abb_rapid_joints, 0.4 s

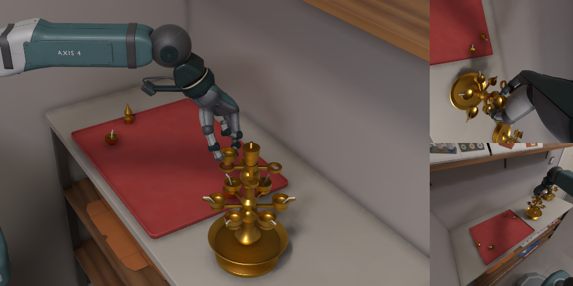R joints 32 14 77 56 -58, 534 -324 262, -13 -52 -85, 94 20 -27, 18, tips 15 24 124, 15 69 125, 6 45 64. Torso joints 491. Base. Camera -29 -1129 930, 46 70 -55, 83 -55 0
MoveAbsJ [32.3,13.7,77.4,55.8,-57.5], vmax, fine, tool0;
g_MoveTo 18.1;
Set_thumb [15.2,23.8,123.9];
Set_index [15.4,69.2,125.0];
Set_middle [6.4,44.6,63.7];
Set_torso [490.9];
Set_base [0.0,0.0,0.0];

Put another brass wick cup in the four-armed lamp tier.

MoveAbsJ [32.4,13.3,79.7,54.0,-57.6], vmax, fine, tool0;
g_MoveTo 3.1;
Set_thumb [15.4,32.0,122.2];
Set_index [15.7,60.5,123.3];
Set_middle [6.4,44.6,63.6];
Set_base [0.1,0.0,0.0];
